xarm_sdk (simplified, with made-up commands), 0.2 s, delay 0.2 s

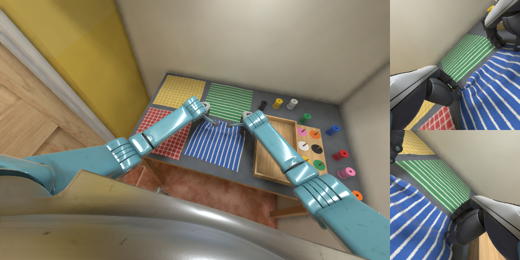R 569 -90 795, 0 0 -100, 100 -3 0, 33, tips 15 24 124, 21 72 126, 4 72 125. L 543 99 824, 0 0 -100, -100 4 0, 0, tips 20 -49 121, 22 -60 126, 4 -49 121. Base. Camera 107 19 1438, 51 15 -85, 27 -96 0
right.set_servo_cartesian([568.7, -90.0, 795.1, 179.9, 0.1, 88.4])
right.set_gripper_position(291)
right.move_thumb(15.1, 23.9, 124.2)
right.move_index(21.0, 71.6, 125.6)
right.move_middle(4.4, 72.1, 125.4)
left.set_servo_cartesian([543.2, 98.9, 823.5, 179.8, 0.1, -92.0])
left.set_gripper_position(0)
left.move_thumb(19.5, -48.6, 121.2)
left.move_index(22.3, -59.7, 126.1)
left.move_middle(4.3, -48.6, 121.3)
base.move(0.0, 0.0, 0.0)

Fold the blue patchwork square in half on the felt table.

right.set_servo_cartesian([567.6, -91.3, 791.8, 180.0, 0.1, 88.3])
right.set_gripper_position(0)
right.move_thumb(17.1, 45.5, 119.0)
right.move_index(21.0, 56.2, 122.1)
right.move_middle(4.4, 64.5, 123.3)
left.set_servo_cartesian([543.4, 98.8, 823.3, 179.8, 0.1, -92.0])
left.move_thumb(20.0, -73.1, 106.6)
left.move_index(19.5, -33.0, 113.9)
left.move_middle(4.5, -46.1, 119.7)
base.move(-0.1, -0.2, 0.0)
